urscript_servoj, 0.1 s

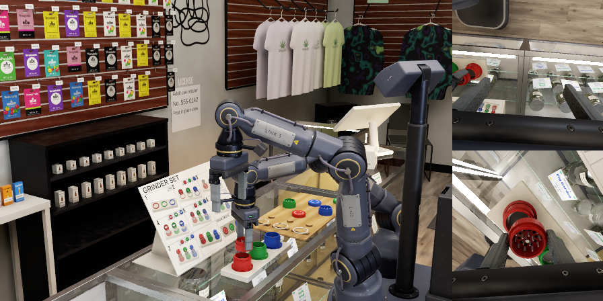R joints -46 64 20 49 -28 88 -171, 411 234 97, 0 0 -100, 81 -59 0, 55. L joints -23 0 -46 59 -20 111 -32, 309 473 323, 0 0 -100, 0 100 0, 110. Torso joints 536. Base. Camera -368 1510 748, 54 -81 -23, -83 -55 0
servoj([-0.8055, 1.1097, 0.3427, 0.8521, -0.4925, 1.5331, -2.9769]) # right
rq_move(128) # right
servoj([-0.4068, -0.0026, -0.8040, 1.0383, -0.3503, 1.9420, -0.5520]) # left
rq_move(0) # left
set_torso([0.536])
set_base([0.000, 0.000, 0.0000])

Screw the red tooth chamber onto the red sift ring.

servoj([-0.7656, 1.1957, 0.5602, 0.7711, -0.6826, 1.6006, -3.0101]) # right
rq_move(150) # right
servoj([-0.4071, -0.0024, -0.8038, 1.0399, -0.3499, 1.9414, -0.5512]) # left
